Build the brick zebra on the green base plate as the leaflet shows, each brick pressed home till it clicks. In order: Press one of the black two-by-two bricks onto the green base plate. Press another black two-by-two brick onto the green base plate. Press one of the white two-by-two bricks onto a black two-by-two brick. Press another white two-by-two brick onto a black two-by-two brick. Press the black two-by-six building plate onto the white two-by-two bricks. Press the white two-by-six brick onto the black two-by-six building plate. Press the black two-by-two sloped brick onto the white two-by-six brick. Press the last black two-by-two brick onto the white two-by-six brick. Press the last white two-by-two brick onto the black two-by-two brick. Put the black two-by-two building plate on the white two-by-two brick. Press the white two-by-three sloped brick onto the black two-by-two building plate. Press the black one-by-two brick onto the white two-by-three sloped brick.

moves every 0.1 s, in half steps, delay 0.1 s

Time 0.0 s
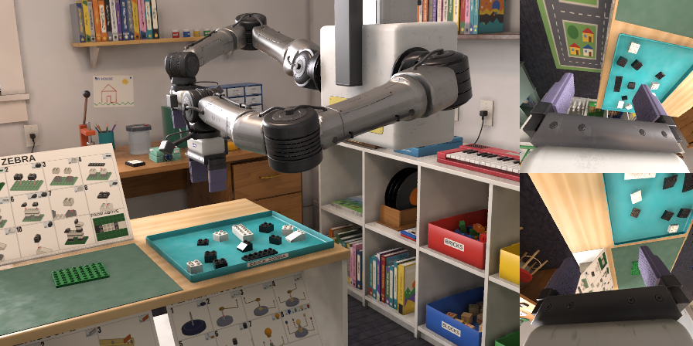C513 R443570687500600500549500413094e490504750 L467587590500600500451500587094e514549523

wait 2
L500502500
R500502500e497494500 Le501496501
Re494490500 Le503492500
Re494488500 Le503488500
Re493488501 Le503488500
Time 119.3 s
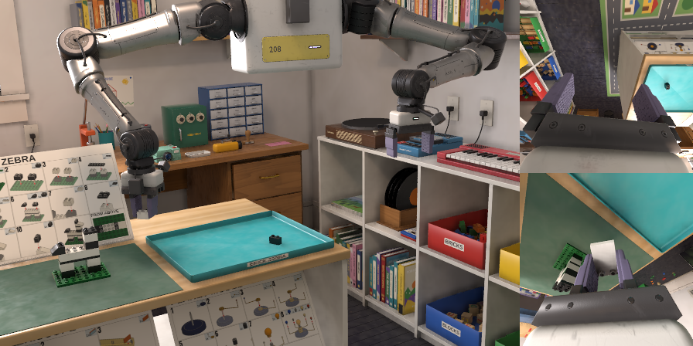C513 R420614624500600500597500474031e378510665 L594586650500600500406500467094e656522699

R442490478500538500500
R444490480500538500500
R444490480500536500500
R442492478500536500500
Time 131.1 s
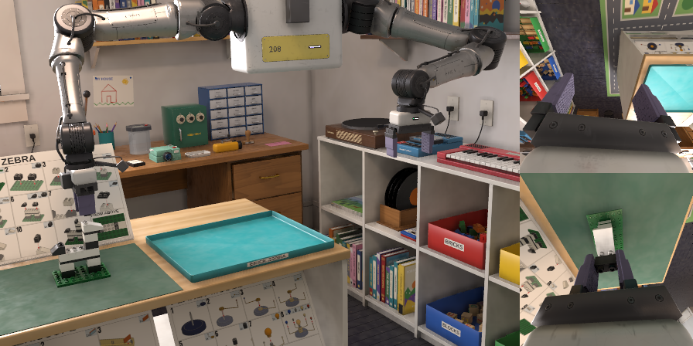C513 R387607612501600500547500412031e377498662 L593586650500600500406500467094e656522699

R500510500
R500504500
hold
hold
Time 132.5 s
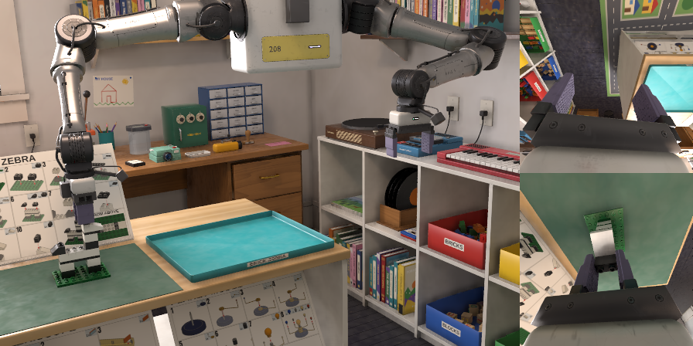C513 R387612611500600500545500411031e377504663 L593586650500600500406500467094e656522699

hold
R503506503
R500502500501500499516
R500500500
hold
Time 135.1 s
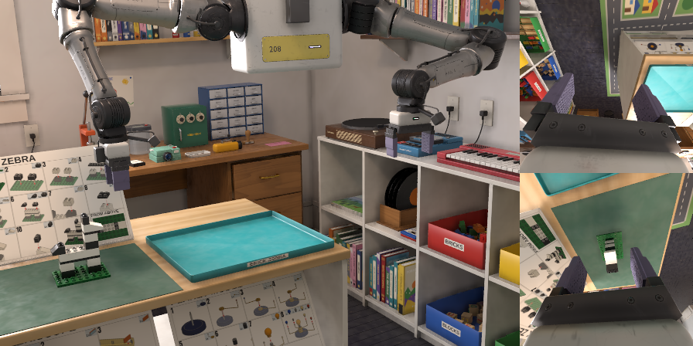C513 R407594622500600500545500411071e380480659 L594586650500600500406500467094e656522699

hold
hold
hold
hold
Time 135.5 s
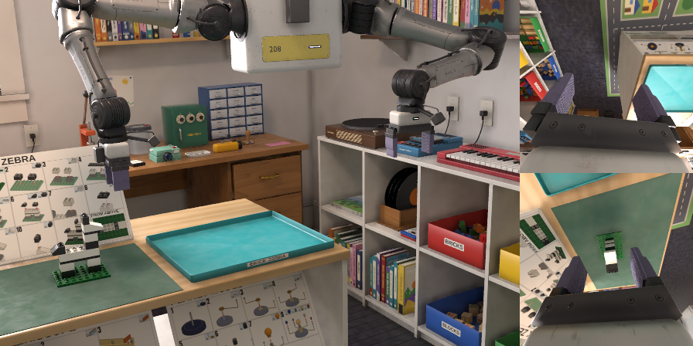C513 R407594622500600500545500411071e380480659 L594586650500600500406500467094e656522699

done
